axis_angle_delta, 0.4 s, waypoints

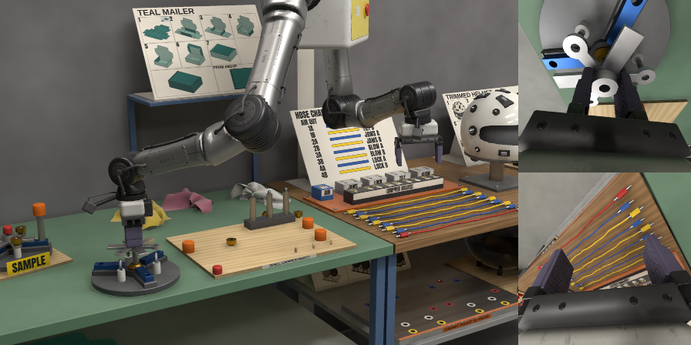R -253 0 222, -4 -4 -100, 96 26 -5, 94. L 363 478 102, -1 1 -100, 52 -85 -1, 30. Base. Camera -420 1914 672, 30 -92 -25, -95 -30 -2

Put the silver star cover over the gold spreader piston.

right position: 0.0 0.0 0.0
left position: -0.1 0.0 -3.0; gripper: 0.0
base: 0.0 0.0 0.0
